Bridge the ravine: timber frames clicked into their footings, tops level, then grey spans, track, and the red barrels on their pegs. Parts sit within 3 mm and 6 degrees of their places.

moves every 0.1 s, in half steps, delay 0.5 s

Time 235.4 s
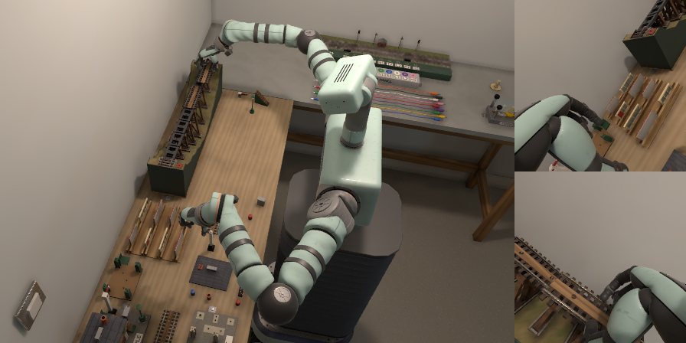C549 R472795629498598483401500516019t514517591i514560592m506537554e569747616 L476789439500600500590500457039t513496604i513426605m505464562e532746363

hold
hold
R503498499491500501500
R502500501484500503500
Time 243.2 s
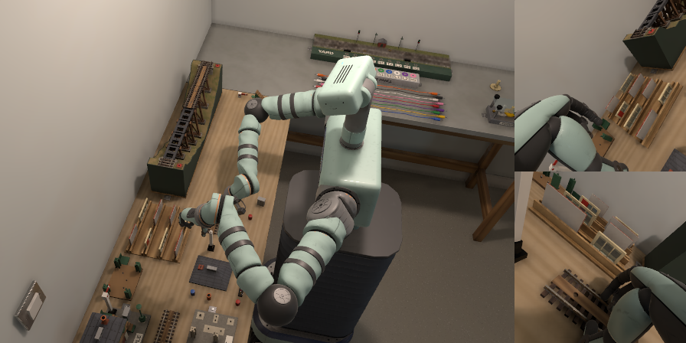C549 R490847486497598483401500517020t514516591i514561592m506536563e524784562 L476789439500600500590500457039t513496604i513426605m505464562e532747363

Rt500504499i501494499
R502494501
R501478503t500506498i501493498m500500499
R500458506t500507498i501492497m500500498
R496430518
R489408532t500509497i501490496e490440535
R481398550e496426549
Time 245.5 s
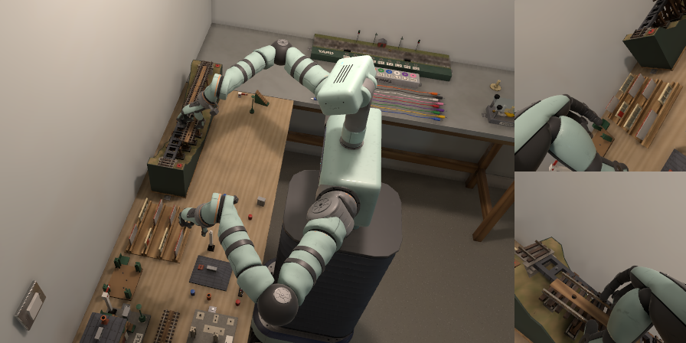C549 R464795551497598482402501518019t514517591i514560592m506537554e545750604 L476789439500600500590500457039t513496604i513426605m505464562e532747363

hold
R503496499
hold
hold
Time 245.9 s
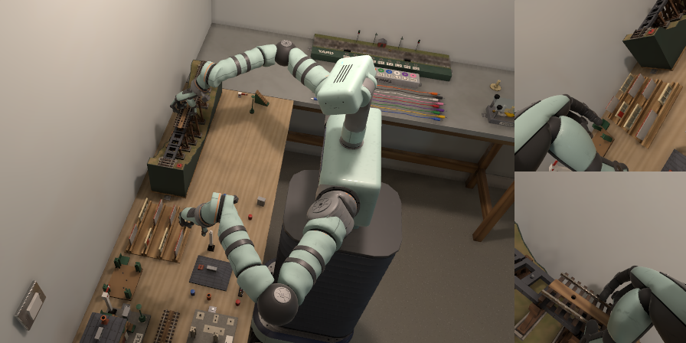C549 R457800568497598482402500519019t513517591i515560592m506538553e548754606 L476789439500600500590500457039t513496604i513426605m505464562e532747363

hold
R503498499
R503498497
hold
hold
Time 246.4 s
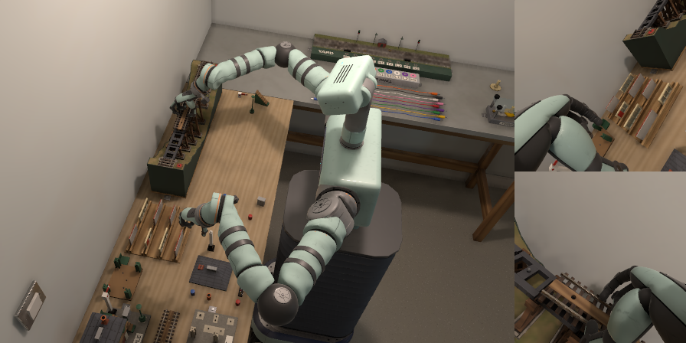C549 R456802569496598483402500519019t513517591i515560592m506538553e548755606 L476789439500600500590500457039t513496604i513426605m505464562e532747363

hold
R502496501494504500500
R501498503489506502500
R501502503489504502500t503517493i502483492
R502504501491504501500
R502506501
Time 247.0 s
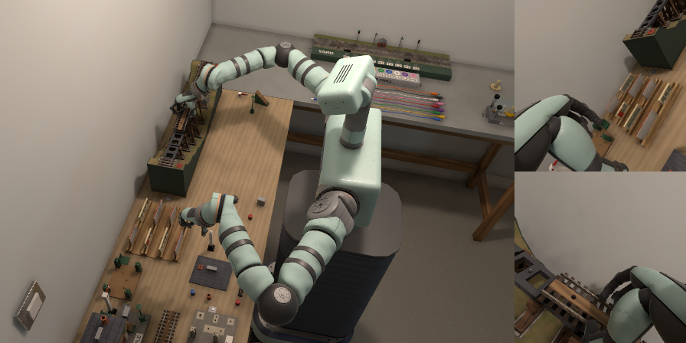C549 R456802569496598483402500519019t513517591i515560592m506538553e548755606 L476789439500600500590500457039t513496604i513426605m505464562e532747363

R502508501
R503508499
R503508499
R502506501
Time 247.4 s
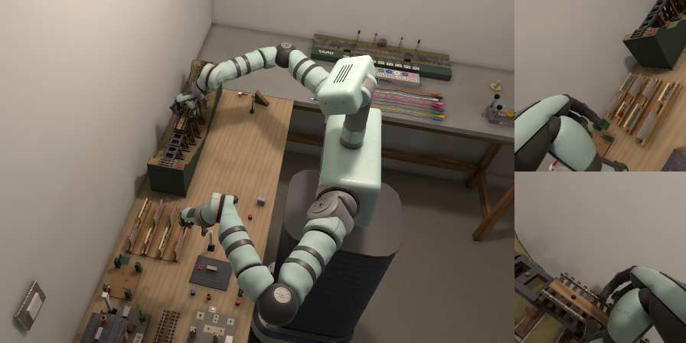C549 R456803569495597477402500522019t514517591i515560592m506538553e549756607 L476789439500600500590500457039t513496604i513426605m505464562e532747363

R504506501
Rt499517494
R502506501
hold
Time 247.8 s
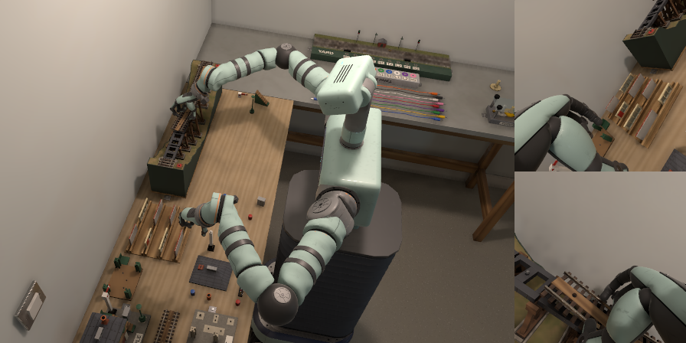C549 R456805569495597475403501523020t516517591i514560592m506538553e549757607 L476789439500600500590500457039t513496604i513426605m505464562e532747363

hold
R502496501
R502488501
R502480501
R504476499
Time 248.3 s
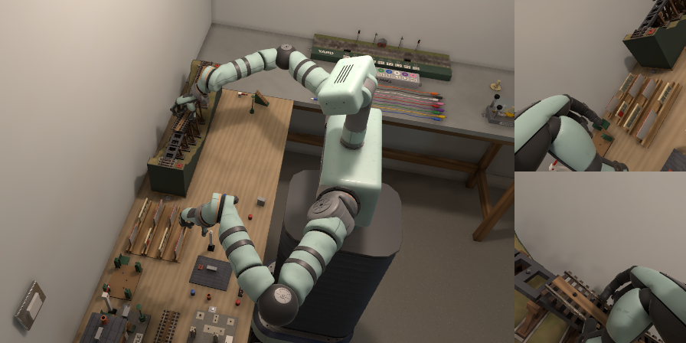C549 R456805569494597475403500523020t516517591i514560592m506538553e549758607 L476789439500600500590500457039t513496604i513426605m505464562e532747363

R504482499
hold
hold
hold
hold
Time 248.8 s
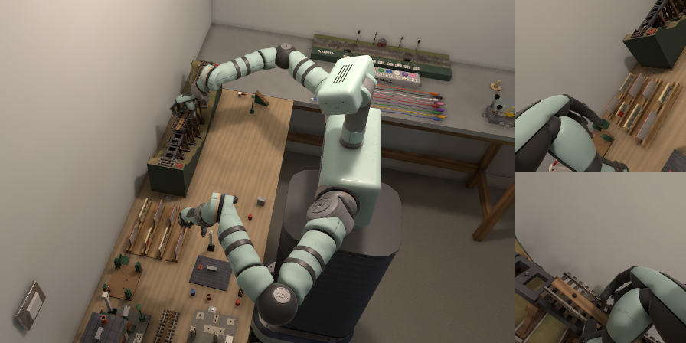C549 R456804569495597475403501523019t515517591i514560592m506538553e549757607 L476789439500600500590500457039t513496604i513426605m505464562e532747363

hold
R504498499499494502500
R504500501499488504500
R504502501497488503500
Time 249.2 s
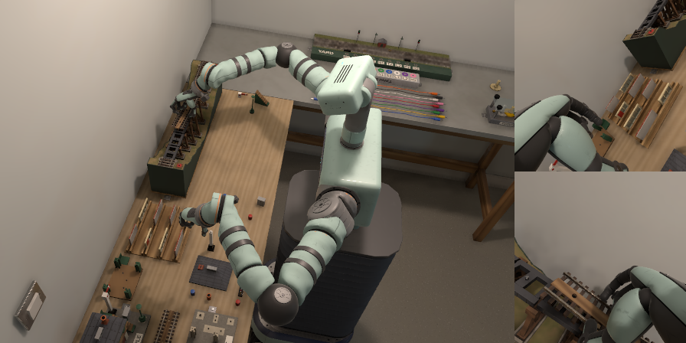C549 R456802569494597475403500523019t515517591i514560592m506538553e549756607 L476789439500600500590500457039t513496604i513426605m505464562e532747363

R502504501497492501500
R502506501
R503508499t499517493e495500496
R503510499
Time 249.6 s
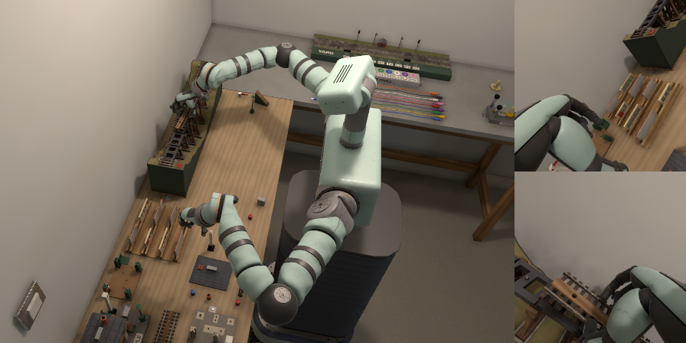C549 R456802569495597475402500522019t515517591i514560592m506538553e549756607 L476789439500600500590500457039t513496604i513426605m505464562e532747363

R503508499
R504508499
R502504501
R502500501
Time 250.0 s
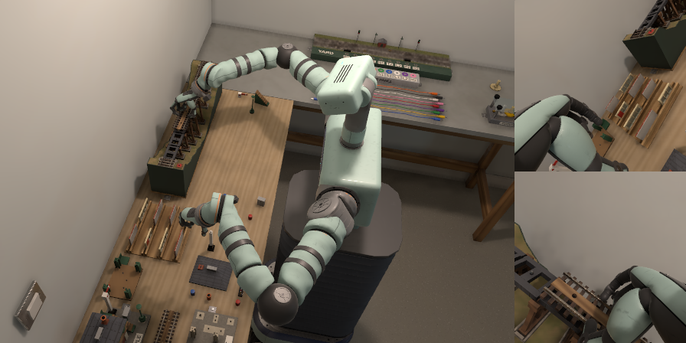C549 R456803569495596473401499515019t515517591i514560592m506538553e550757608 L476789439500600500590500457039t513496604i513426605m505464562e532747363

hold
hold
hold
Lt500501500i500497500
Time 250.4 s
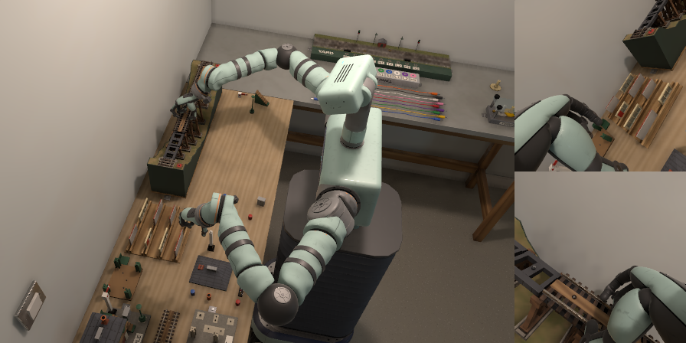C549 R456806569495596473401499516019t513517591i514560592m506538553e550758607 L476789439500600500590500457039t513496604i513426605m505464562e532746363

Lt500506500i500493500
Lt500511500i500488500
Lt500512499i500489499
Lt500509499i500493499
Li500497499
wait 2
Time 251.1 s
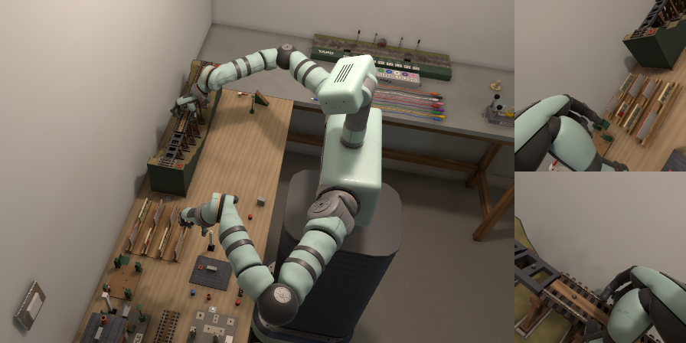C549 R456806569495596473401499516019t513517591i514560592m506538553e550758607 L476789439500600500590500457042t513498604i513423605m505464562e532746363

Rt500513496i502486494 Lt500498501i500503501
R502496501t500504499i501495499 L501500498t500492501i500507499
R502494501t500499500i500501500 L497510484t500489498i500512492
Rt500498500 L494524468t500488494i500511489
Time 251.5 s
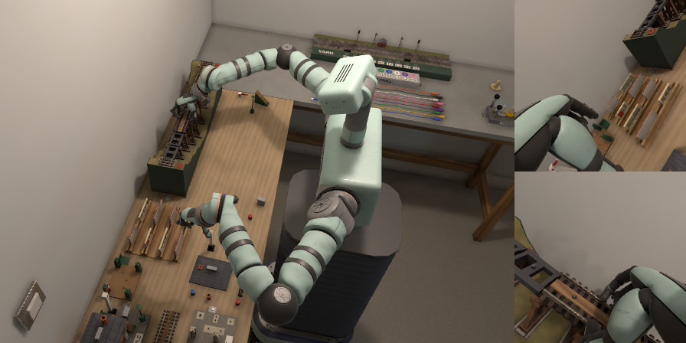C549 R456806569495596473401499516019t513517591i514560592m506538553e550758607 L476789439500600500590500457060t513510603i513412604m505464562e532746363

R503492499t500497500i500503500 L486542447502498501500i500510488
R505486497502498501500t499495500i499506500m500499502 L478558427503496499500i500503494
R516470497i499506499m500499505 L475572411504494499500t497503492i500503496
R532454498504496499500t500498499m500498506 L472580402504490499500i500503499
R566446497513490500500i500501499m500499506 L472584402507488498500t499501488
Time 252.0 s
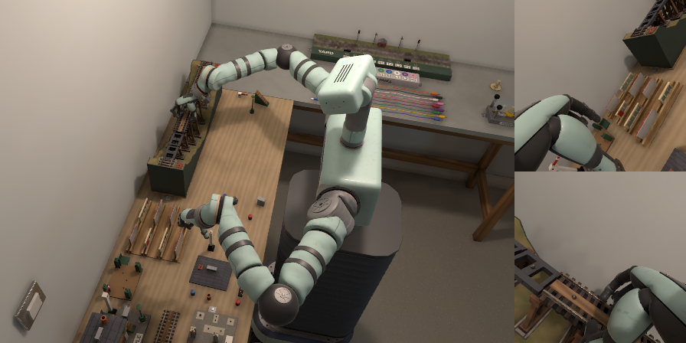C549 R456806569495596473401499516020t513517591i514560593m506538553e550758607 L476790438500600500590500457050t512505604i513422604m505464562e533746362

R599448496518484498500m500500504 L472586402507486498500t499498493
R618456494520482496500m500501503 L471586404509484499500t500496495
R623466493522480497500 L473586406511482498500t500496497
R612476494520482496500 L477578418511482498500t500499500i500502499
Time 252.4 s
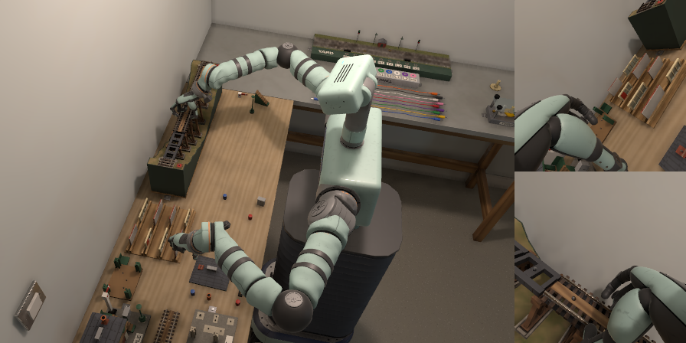C549 R457803569495596474401499515026t513512591i513565592m506537555e551756608 L471803423501600502591500460032t514492604i513431592m505464562e541746358

R594484496518484498500 L480568434510484497500t500496500i501505498m500500498
R566490497511488498500 L484550459507488498500t500499500i500499500m500499500
R540494499508494496500 L492532480503492499500t500499499m500500501
R521496501 L497514495m500500501
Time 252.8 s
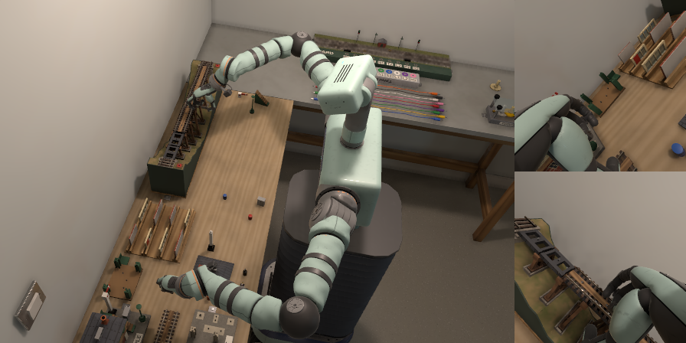C549 R476793568497599486400498505027t513512590i513567591m506536561e564747614 L464823402502600509595501469030t513491592i513434592m505464562e544750357

R508498501501498498500 L500500500500498500500
R504498501
hold
hold
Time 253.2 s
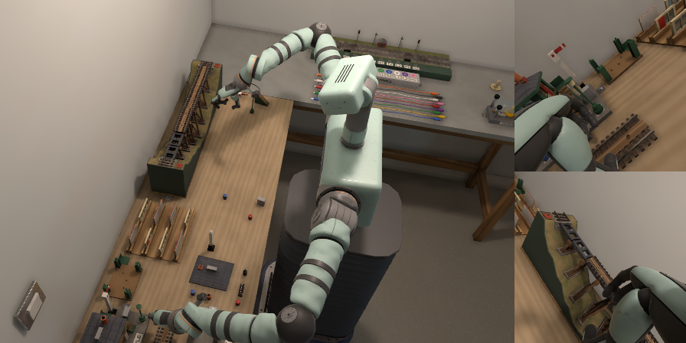C549 R496789567499600498400499493027t513512590i513567591m506537562e578739617 L460838387503599517598500480025t513488591i514437591m505463561e543760357

hold
hold
L501496503
hold
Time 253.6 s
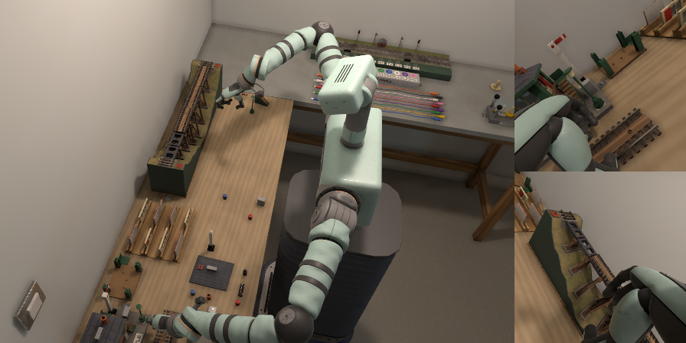C549 R499789567500600500400500492027t513512590i513567591m506537562e579739617 L459840386503599517598500482027t513488590i513433592m505463562e543762357

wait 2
L501506498
L499516496
L501520496
L503522499
L503518499
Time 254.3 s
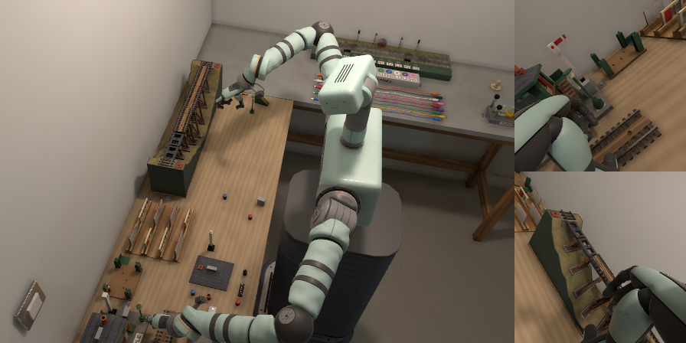C549 R499789567500600500400500492027t513512590i513567591m506537562e579739617 L459840386503598517598500482027t513488590i513433592m505463562e543762357

L502510501
L502502501
hold
hold
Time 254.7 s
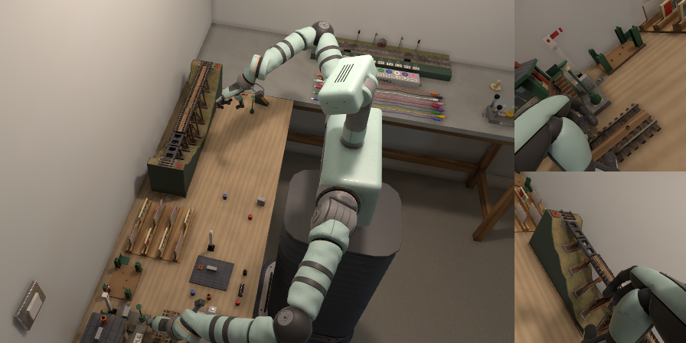C549 R499789567500600500400500492027t513512590i513567591m506537562e579739617 L459844386503598517598500482027t513488590i513433592m505463562e542765358

Lt501496500i501505500
hold
Lt500496500i500505500
Li500505500
Lt500498500i500505500
Lt500502500i500501500
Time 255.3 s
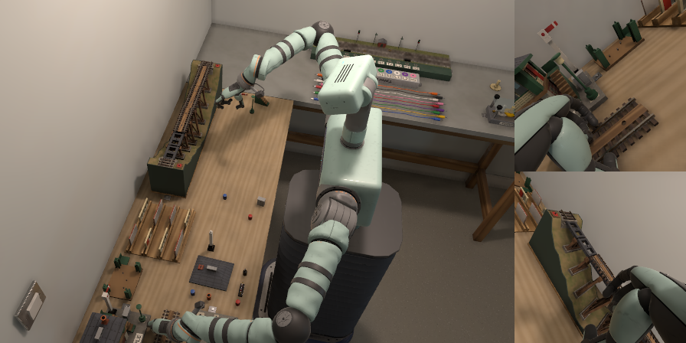C549 R499789567500600500400500492027t513512590i513567591m506537562e579739617 L459847385503598517598500482027t513488590i513433592m505463562e542767358

L502498501t500499499i500503498m500500499
Lt500498499m500500498
Lt500496500i500504499m500500498
Lt500496499i501505499m500500498
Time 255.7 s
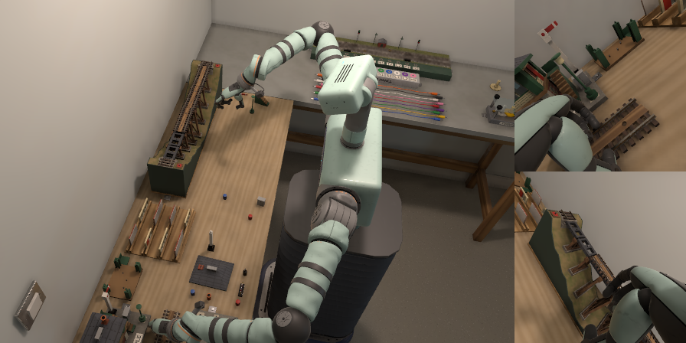C549 R499789567500600500400500492027t513512590i513567591m506537562e579739617 L459846385503598517598500482020t513484590i514439592m505463562e542767358

Lt500496499i501506499m500500498
Lt500495499i501507498m500500498
hold
L504488501t500494498i501508497m500500498
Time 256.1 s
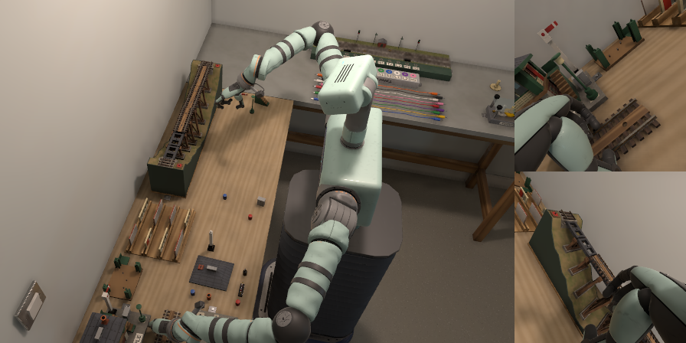C549 R499789567500600500400500492027t513512590i513567591m506537562e579739617 L459846385503599517598500482020t514484590i514440591m505463561e542767358

L504470506
L507446517t500493498i501509497
L513422536
L519412557t501491497i502510496m500500499
L522416577
L522422596t500490496i502512495
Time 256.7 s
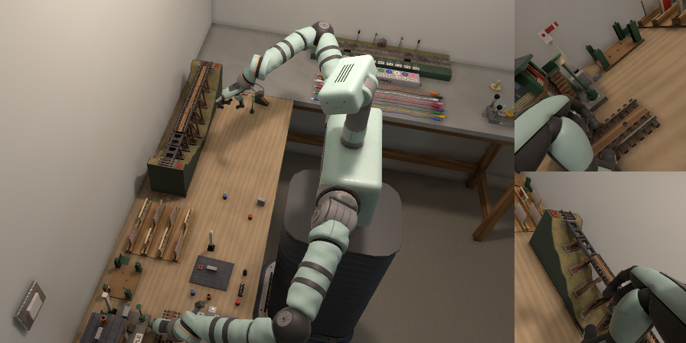C549 R499789567500600500400500492027t513512590i513567591m506537562e579739617 L459846386503598517598500482019t514484591i514440592m505463558e542766358

L522430609
L520438616t500489496i502513495m500499499
L516444622
L513450625t500487495i502514494m500500498
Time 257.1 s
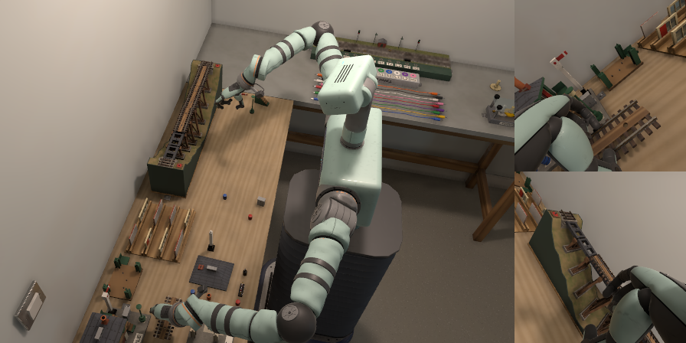C549 R499789567500600500400500492027t513512590i513567591m506537562e579739617 L461831393503599517598500482019t514484591i514440592m505463557e544755357

L510456626
L507462629t501486495i503515493
L502466630
L499468628502502501500t501485494i503516492m500499499
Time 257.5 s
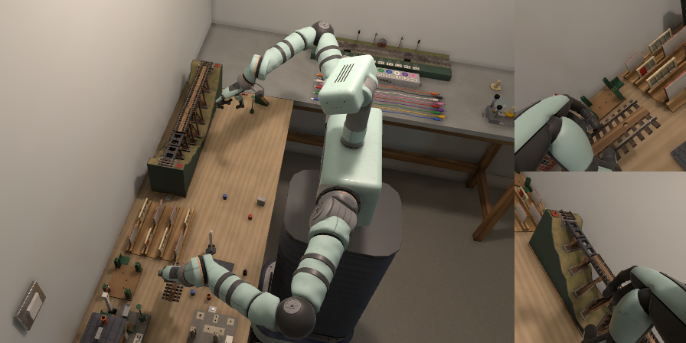C549 R499789567500600500400500492027t513512590i513567591m506537562e579739617 L465816416503599516598500482019t514484591i514440592m505463556e541752358

L494470629
L492472628
L490476630
L486480628
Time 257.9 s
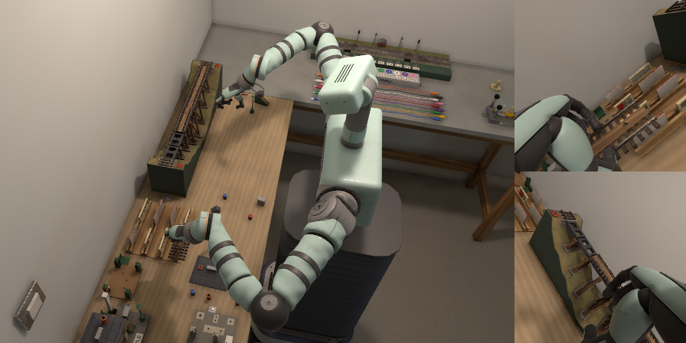C549 R499789567500600500400500492027t513512590i513567591m506537562e579739617 L467807443503599517598500482019t514484591i514440592m505463554e526761367

L482482627
L478486626
L474490626
L470492625
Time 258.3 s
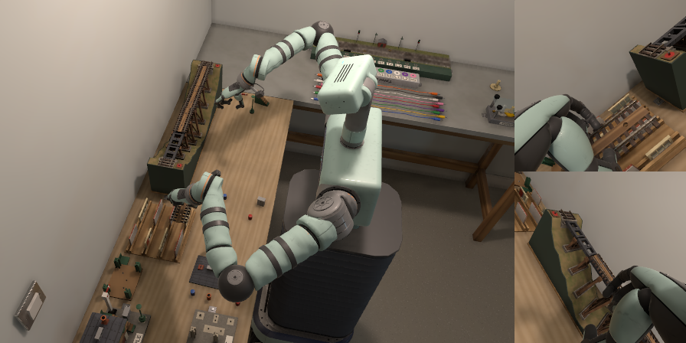C549 R499789567500600500400500492027t513512590i513567591m506537562e579739617 L466801472503598517598500481020t514484591i514440592m505462553e507766388

L466498624
L465504610
L469510586
L476514557
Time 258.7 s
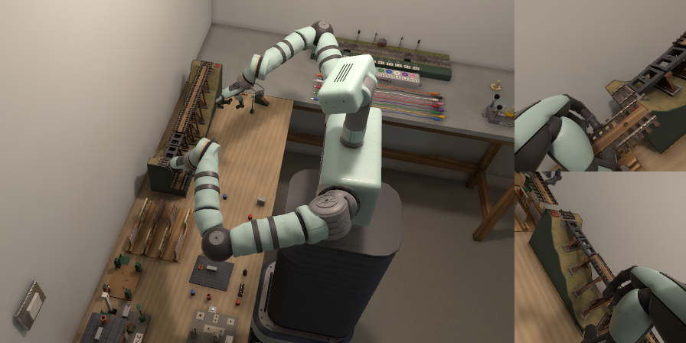C549 R499789568500600500400500492027t513512590i513567591m506537562e579738617 L462798501504599517598499481020t514484591i514440592m505462553e496766416

L485516531
L490512511
hold
hold
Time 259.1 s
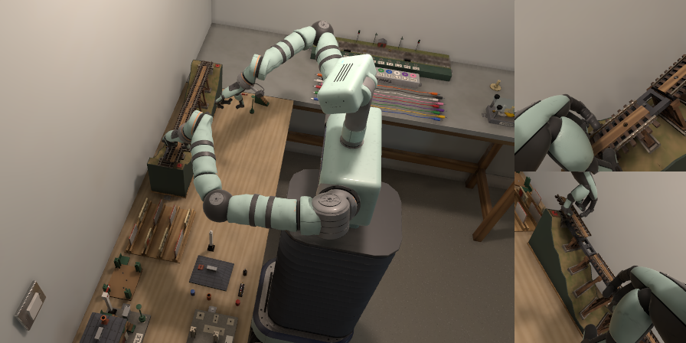C549 R499789568500600500400500492027t513512590i513567591m506537562e579738617 L455798528504599516598499481020t514484591i514440592m505462553e496764444

hold
hold
hold
hold
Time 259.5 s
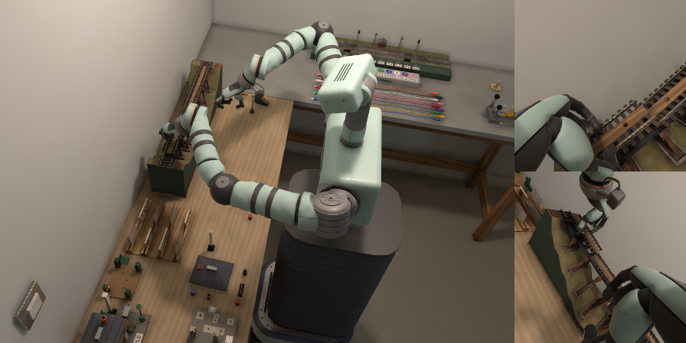C549 R499789568500600500400500492027t513512590i513567591m506537562e579738617 L451801538504599517598500481020t514484591i514440592m505462553e500764456

L502496494
hold
hold
hold
L501498496503500499500
